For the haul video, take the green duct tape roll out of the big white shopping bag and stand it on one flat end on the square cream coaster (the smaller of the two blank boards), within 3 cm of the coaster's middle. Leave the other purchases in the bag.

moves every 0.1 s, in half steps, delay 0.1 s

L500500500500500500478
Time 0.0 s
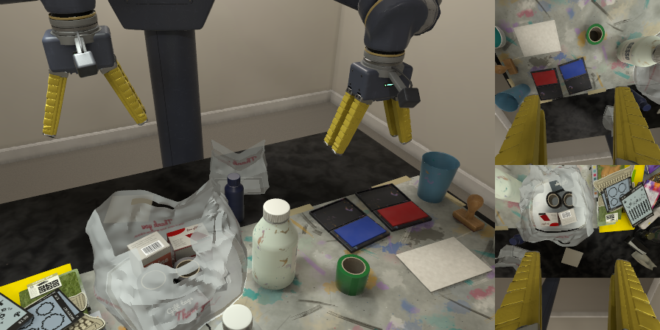C533 R439571397500600500405500470110e363523437 L556588411500600500405500470110e593543487

L497510489498496499500
L494526473494492498500
L488542452492488498500
L482556436490486497500
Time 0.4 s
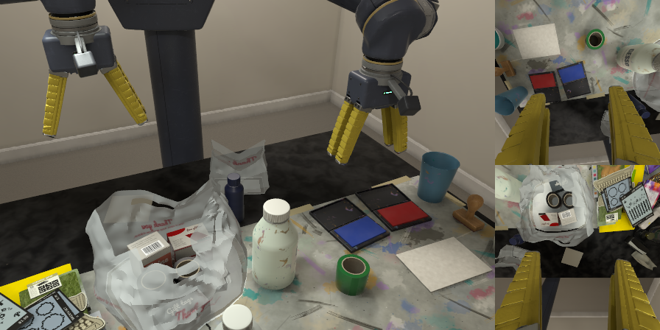C533 R439571397500600500405500470110e363523437 L555592407501600498406500466092e592545486

L480566429493488496500
L479570426495492496500
L478566428494494498500
L479560435494496498500
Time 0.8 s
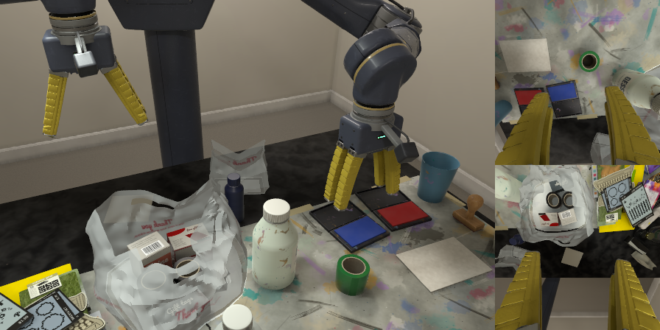C533 R439571397500600500405500470110e363523437 L551606391503600494409500459089e581554476

L483552447e445536468
L486540458497498497500
L492526472
L497510489496500499500
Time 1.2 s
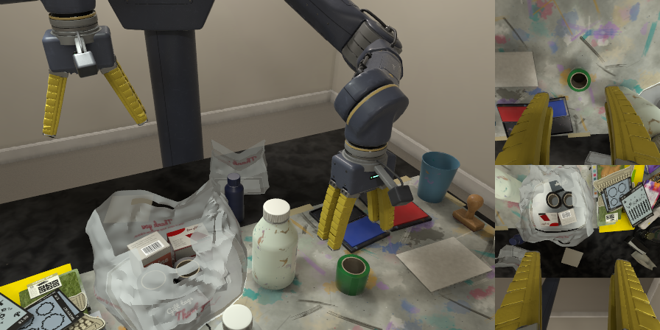C533 R439571397500600500405500470110e363523437 L547616380504600493410500457089e569561468

L501502498
hold
hold
L501512498
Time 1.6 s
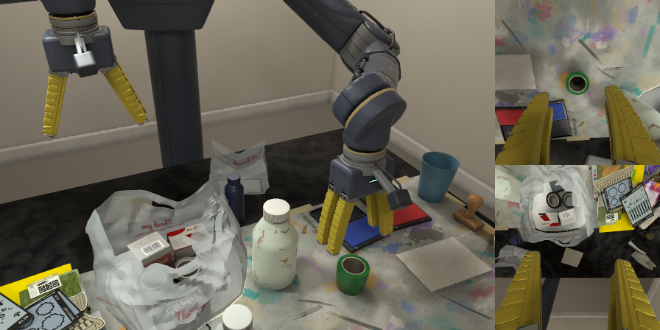C533 R439571397500600500405500470110e363523437 L547617380504600492410500457089e568562468

L501532496
L500550494
L500558494
L500558494498500499500
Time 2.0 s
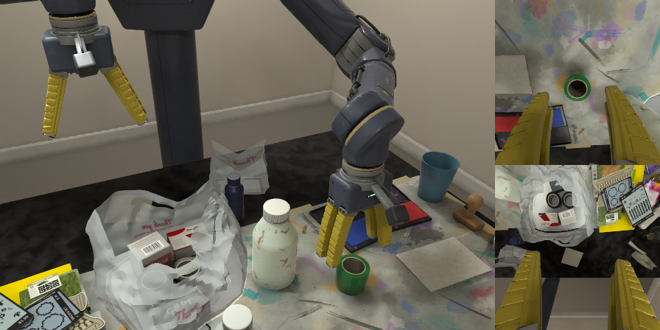C533 R439571397500600500405500470110e363523437 L547627378504600492410500457089e564566467

L501556496
L501548496
L501536496
L501522498
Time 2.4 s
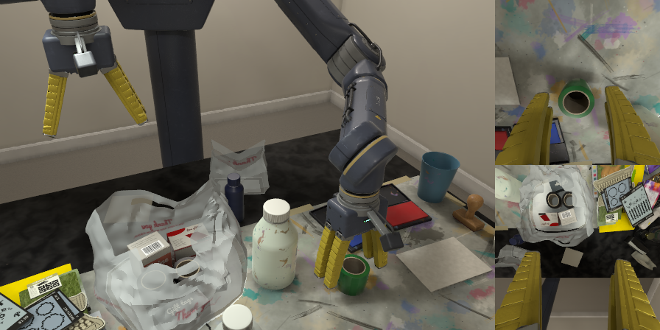C533 R439571397500600500405500470110e363523437 L548636378504600491410500457089e561569467

hold
hold
L502500501500500500460
L502500501500500500460
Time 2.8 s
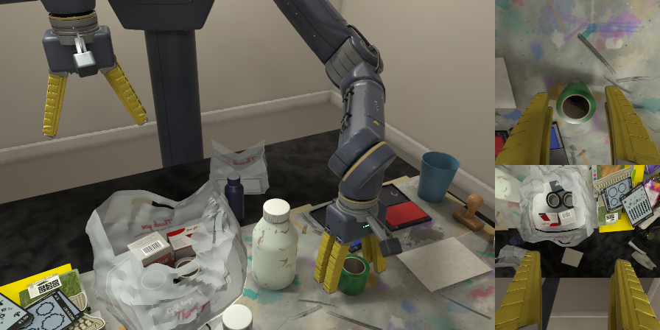C533 R439571397500600500405500470110e363523437 L548638377504600491410500457089e560570467

L500500500500500500460
hold
hold
L500500500500500500460
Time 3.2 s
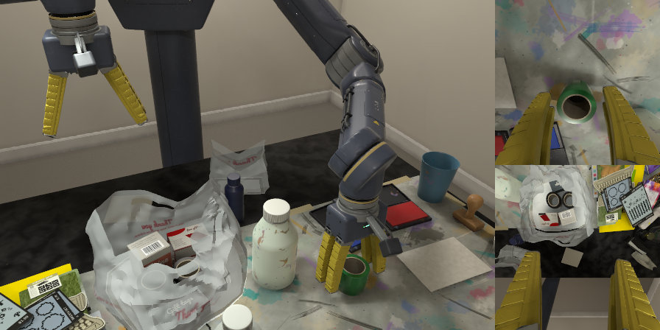C533 R439571397500600500405500470110e363523437 L548638378504600491410500457078e560570467

L500500500500500500460
L500500500500500500460
L500500500500500500490
L500500500500500500490
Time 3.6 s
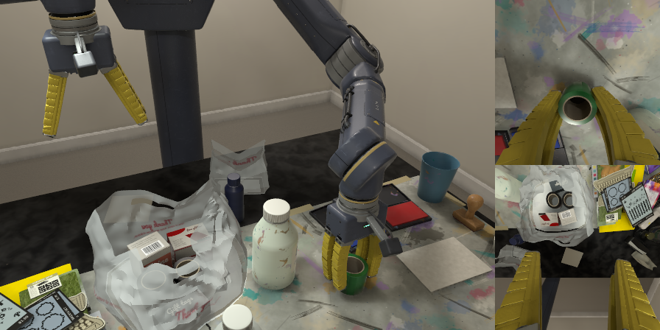C533 R439571397500600500405500470110e363523437 L548638378504600491410500457048e560570467

L500500500500500500490
L500490500500500500490
L500472500
L500450500
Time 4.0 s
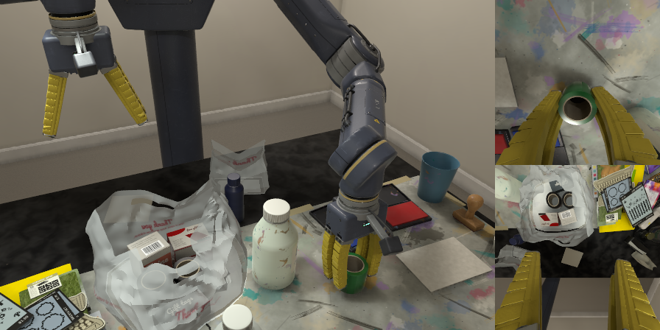C533 R439571397500600500405500470110e363523437 L548637378504600491410500457047e561570467

L499434502
L499430502
L497434501
L499444504
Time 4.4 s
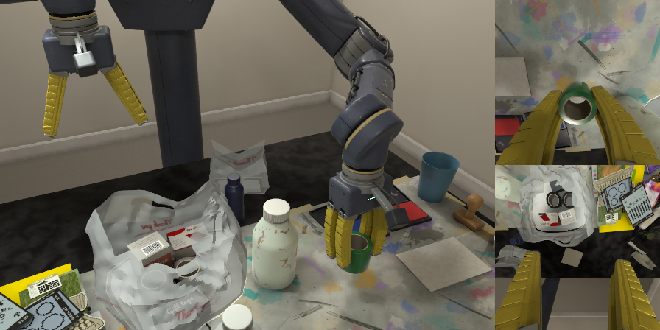C533 R439571397500600500405500470110e363523437 L548621378504599491410500457047e566564467

L499454502
L499472502
L500488500
L500498500
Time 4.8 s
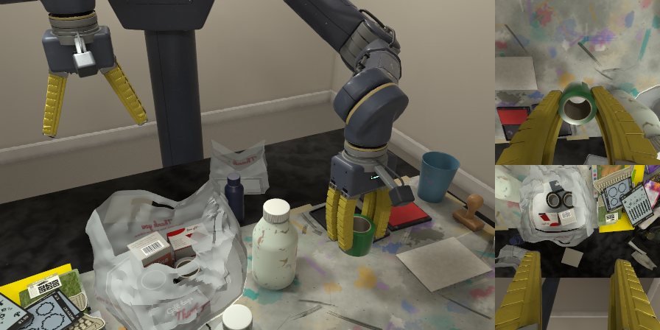C533 R439571397500600500405500470110e363523437 L547615379504600491410500457047e568561467

hold
hold
L497490510500502500500
L490476524500508500500
L482460543500514500500
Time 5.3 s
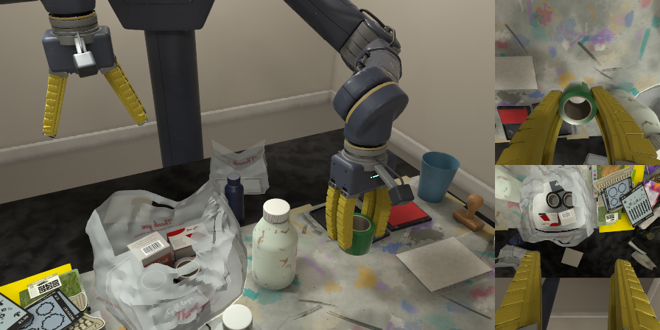C533 R439571397500600500405500470110e363523437 L547614379504600491410500457047e568561467

L469450558502520501500
L458450568502522501500
L448454572502522501500
L439462573504518501500
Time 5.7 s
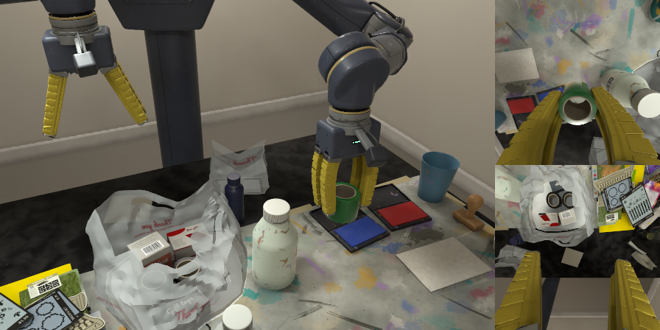C533 R439571397500600500405500470110e363523437 L541604391504599489405500470047e577558473

L434470571504512501500
L426478569
L423484566502504501500e498494493
L420490563502506501500e489500488
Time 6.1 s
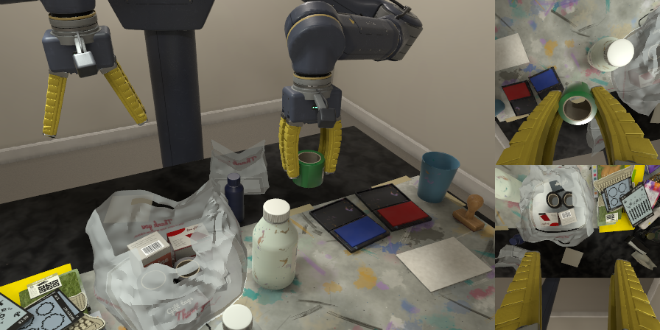C533 R439571397500600500405500470110e363523437 L524597408503599489402501479047e581553476

L416496562503506503500e483500482
L414500559504504501500e476500476
L413502559502504501500e470504470
L411504556502506501500e463506465
